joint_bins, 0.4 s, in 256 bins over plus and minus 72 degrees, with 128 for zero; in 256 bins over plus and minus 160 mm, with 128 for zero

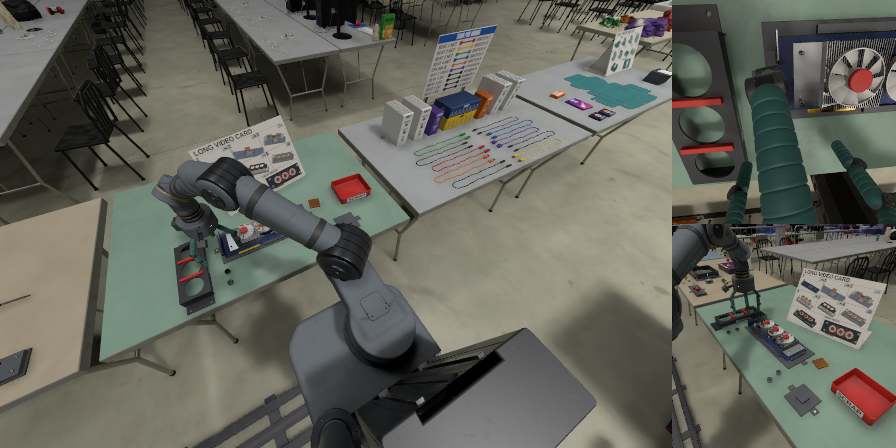R joints 0 -41 59 64 -18 67 -17, 575 320 78, 0 0 -100, 64 -77 0, 128. Torso joints 774. Base. Camera 5 135 799, 53 -28 -81, -46 -89 0

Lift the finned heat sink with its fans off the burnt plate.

138 135 126 132 129 125 166 255 128 128 128 128
